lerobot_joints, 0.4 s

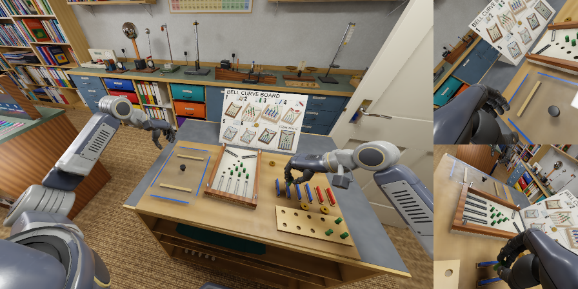R joints 57 67 -68 98 85 -77 -23, 493 -180 117, 2 5 -100, 55 83 5, 1, tips 15 38 124, 25 57 126, 6 51 124, -10 40 58, -21 40 52. L joints 62 72 -58 85 74 -82 -12, 551 333 151, 0 0 -100, -91 42 0, 39, tips 15 -20 124, 21 -74 125, 4 -74 125, -12 -74 122, -28 -76 109. Torso joints 554. Base. Camera 116 18 564, 74 16 -65, 21 -98 0
{"right_j1.pos": 57.3, "right_j2.pos": 67.3, "right_j3.pos": -67.5, "right_j4.pos": 97.8, "right_j5.pos": 85.0, "right_j6.pos": -76.8, "right_j7.pos": -23.3, "right_grip.pos": 1, "right_thumb_x.pos": 15.0, "right_thumb_y.pos": 38.1, "right_thumb_z.pos": 123.5, "right_index_x.pos": 24.9, "right_index_y.pos": 56.9, "right_index_z.pos": 125.5, "right_middle_x.pos": 6.4, "right_middle_y.pos": 50.9, "right_middle_z.pos": 124.3, "right_ring_x.pos": -9.5, "right_ring_y.pos": 40.1, "right_ring_z.pos": 57.9, "right_little_x.pos": -21.3, "right_little_y.pos": 40.2, "right_little_z.pos": 52.2, "left_j1.pos": 61.6, "left_j2.pos": 72.3, "left_j3.pos": -58.4, "left_j4.pos": 84.6, "left_j5.pos": 74.3, "left_j6.pos": -81.6, "left_j7.pos": -11.6, "left_grip.pos": 41, "left_thumb_x.pos": 15.3, "left_thumb_y.pos": -19.7, "left_thumb_z.pos": 124.1, "left_index_x.pos": 20.9, "left_index_y.pos": -73.8, "left_index_z.pos": 125.1, "left_middle_x.pos": 4.1, "left_middle_y.pos": -74.2, "left_middle_z.pos": 125.0, "left_ring_x.pos": -12.4, "left_ring_y.pos": -74.3, "left_ring_z.pos": 121.7, "left_little_x.pos": -27.5, "left_little_y.pos": -76.2, "left_little_z.pos": 109.3, "t1.pos": 553.6, "forward.pos": 0.0, "left.pos": 0.0, "turn_left.pos": 0.0}

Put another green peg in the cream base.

{"right_j1.pos": 39.3, "right_j2.pos": 72.1, "right_j3.pos": -67.9, "right_j4.pos": 86.7, "right_j5.pos": 80.2, "right_j6.pos": -70.7, "right_j7.pos": -15.4, "right_grip.pos": 1, "right_thumb_x.pos": 16.0, "right_thumb_y.pos": 46.1, "right_thumb_z.pos": 120.6, "right_index_x.pos": 21.9, "right_index_y.pos": 48.9, "right_index_z.pos": 122.5, "right_middle_x.pos": 6.6, "right_middle_y.pos": 50.8, "right_middle_z.pos": 124.3, "right_ring_x.pos": -10.5, "right_ring_y.pos": 41.3, "right_ring_z.pos": 56.7, "right_little_x.pos": -21.4, "right_little_y.pos": 41.7, "right_little_z.pos": 50.8, "left_j1.pos": 61.6, "left_j2.pos": 72.3, "left_j3.pos": -58.4, "left_j4.pos": 84.7, "left_j5.pos": 74.4, "left_j6.pos": -81.6, "left_j7.pos": -11.6, "left_grip.pos": 41, "left_thumb_x.pos": 14.8, "left_thumb_y.pos": -19.4, "left_thumb_z.pos": 123.6, "left_index_x.pos": 20.9, "left_index_y.pos": -74.0, "left_index_z.pos": 125.1, "left_middle_x.pos": 4.1, "left_middle_y.pos": -74.0, "left_middle_z.pos": 125.4, "left_ring_x.pos": -12.4, "left_ring_y.pos": -74.1, "left_ring_z.pos": 121.7, "left_little_x.pos": -27.5, "left_little_y.pos": -76.8, "left_little_z.pos": 109.3, "t1.pos": 553.4, "forward.pos": -0.2, "left.pos": -0.1, "turn_left.pos": 0.0}
